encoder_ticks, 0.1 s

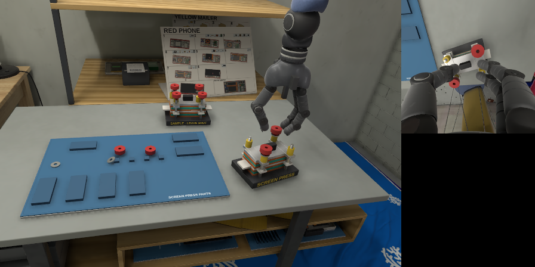R joints 126 52 -126 132 -71 11 -73, 575 -295 151, 0 0 -100, -53 -85 0, 37, tips 0 -31 176, 15 29 178, -15 29 178. Torso joints 633. Base. Camera 170 296 522, 66 -54 -52, -60 -80 7
3483,2635,610,3545,1243,2176,1218,37,0,-31,176,15,29,178,-15,29,178,633,0,0,2048

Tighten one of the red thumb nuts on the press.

3487,2640,599,3536,1242,2176,952,38,0,-31,176,15,29,178,-15,30,179,634,0,0,2048
